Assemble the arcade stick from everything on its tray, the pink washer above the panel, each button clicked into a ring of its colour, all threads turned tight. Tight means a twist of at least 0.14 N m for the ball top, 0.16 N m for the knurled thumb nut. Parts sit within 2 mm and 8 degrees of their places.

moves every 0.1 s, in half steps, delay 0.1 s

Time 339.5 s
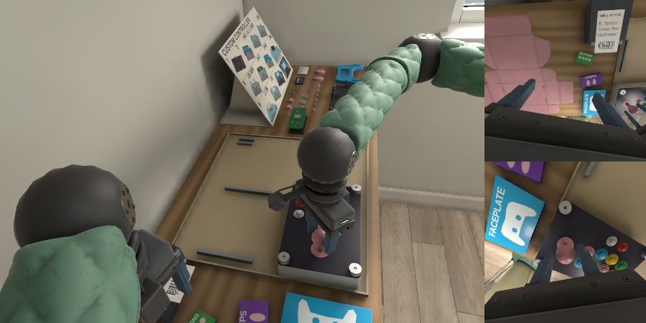C540 R528637348500600500448500585045e606593445 L465601293500600500553500585110e508566176

R503496499500394500500
R503496499500394500500
R503498499500394500500
R503498499500392500500e497500498
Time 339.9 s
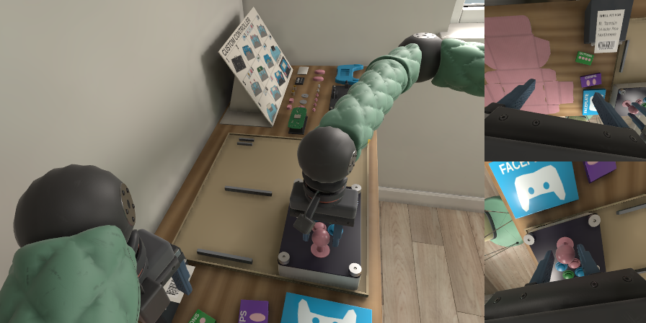C540 R528637348500600500402500522045e606593445 L465601293500600500553500585110e508566176

R502498501500392500500
R502496501500394500500
R503498499500392500500
R503496499499394502500
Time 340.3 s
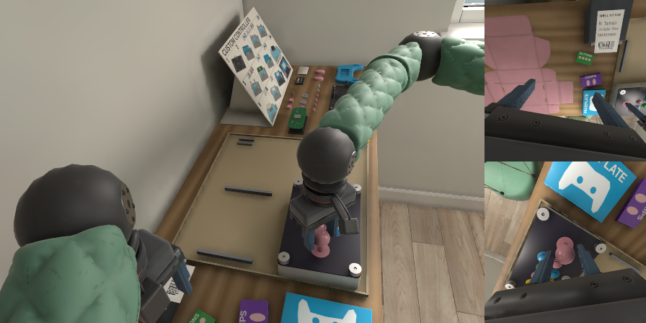C540 R528637348500600500418500443045e606592445 L465601293500600500553500585110e508566176

R503496502499392502500
R503496502500392500500
R503498499500392500500
R503498499500394500500
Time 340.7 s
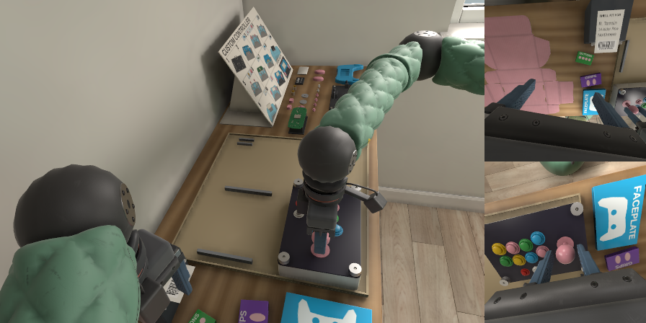C540 R528637348500600500486500401045e607591446 L465601293500600500553500585110e508566176

R502498501502396501500e495494497
R502496501502422501500
R503496499500464500500
hold
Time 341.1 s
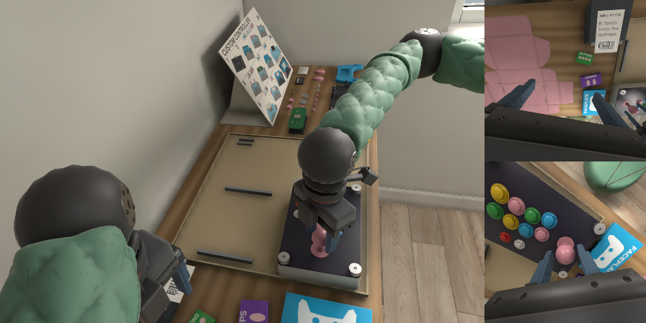C540 R528637348500600500555500416045e607590446 L465601293500600500553500585110e508566176

hold
R502498501500504500460
R502498501500522500460
R504496501500546500460
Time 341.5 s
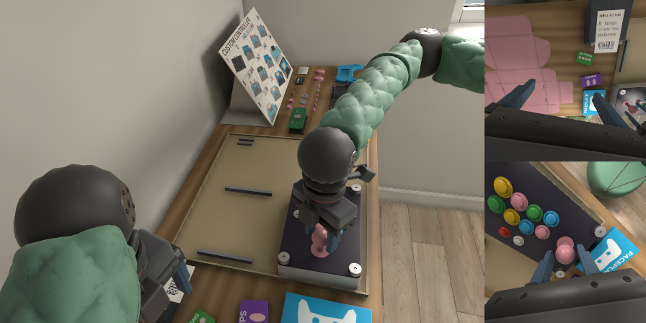C540 R527637348500600500557500418045e606590446 L465601293500600500553500585110e508566176

R504496501500574500462
R503496499500596500500
R503496499500604500500
R503496499500608500500
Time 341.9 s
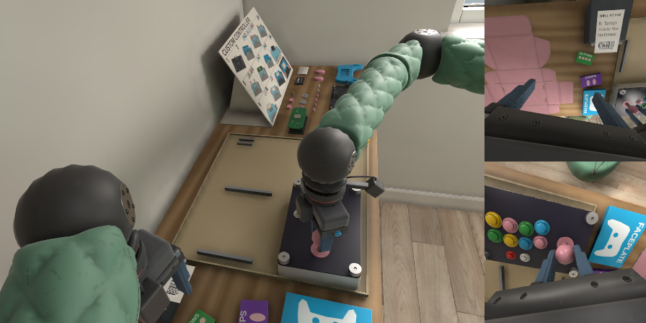C540 R528637348500600500509500400033e606591446 L465601293500600500553500585110e508566176

R503496499499606502500
R503496499499606502500
R502496501500606500500
R502496501500606500500
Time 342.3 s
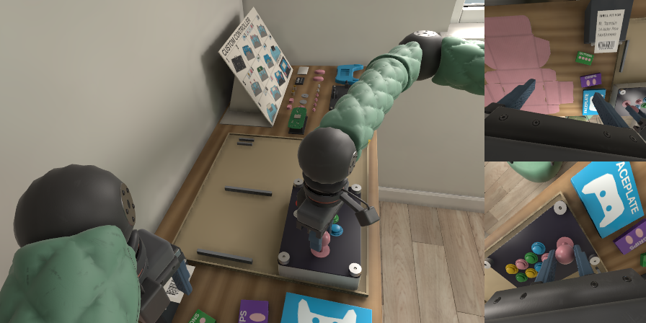C540 R528637348500600500433500426033e607592446 L465601293500600500553500585110e508566176

R503496499499608502500
R503498499499606502500
R503498499500608500500e495504497
R503496499500606500500 Le495500511
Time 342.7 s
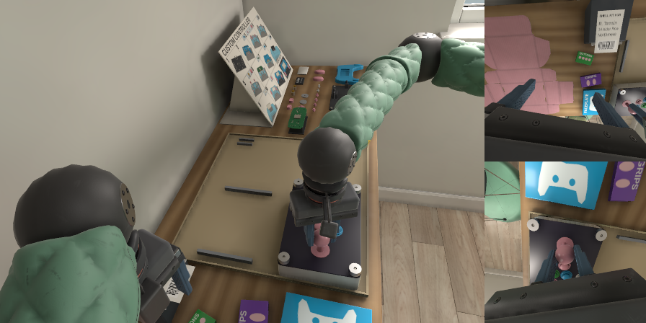C540 R528637348500600500400500498033e606593445 L465601293500600500553500585110e508566176

R503496499500608500500
R502496501500608500500
R503498502500606500500
R504498501500608500500
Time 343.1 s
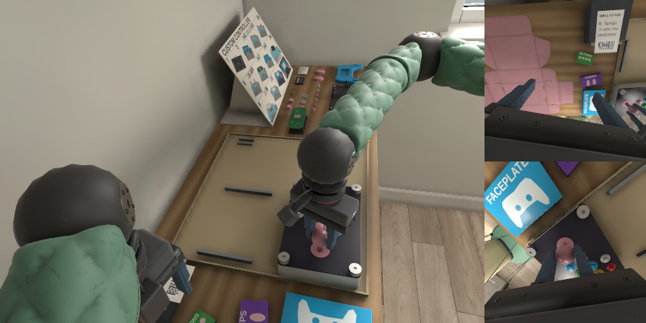C540 R528637348500600500430500571033e606592445 L465601293500600500553500585110e509566176

R503496499500608500500
R503496499500606500500
R503496499500608500500
R503498499502608501500
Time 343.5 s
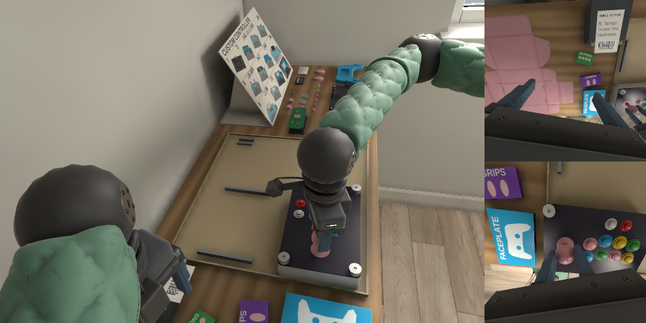C540 R528637348500600500503500600033e606593445 L465601293500600500553500585110e509566176

R502496501500606500500
R502496501500606500500
R502496501500606500500
R503496499500606500500
